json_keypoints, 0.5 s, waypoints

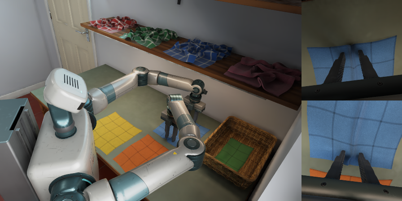R 529 244 793, 0 0 -100, 58 -82 0, 37. L 696 353 793, 0 0 -100, 58 -82 0, 37. Base. Camera 208 -545 1647, 20 79 -58, 98 -21 4
{"right": {"points": [528.3, 243.9, 913.2, 512.3, 267.5, 793.2, 545.3, 220.6, 793.3]}, "left": {"points": [696.1, 352.8, 913.2, 712.9, 329.4, 793.2, 679.8, 376.3, 793.2]}, "base": [0.0, 0.0, 0.000]}

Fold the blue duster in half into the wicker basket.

{"right": {"points": [528.3, 244.2, 909.7, 514.4, 264.7, 789.6, 543.5, 223.5, 789.8]}, "left": {"points": [696.3, 353.5, 910.0, 710.7, 332.8, 790.0, 681.7, 373.9, 790.0]}, "base": [-0.2, 0.3, 0.000]}
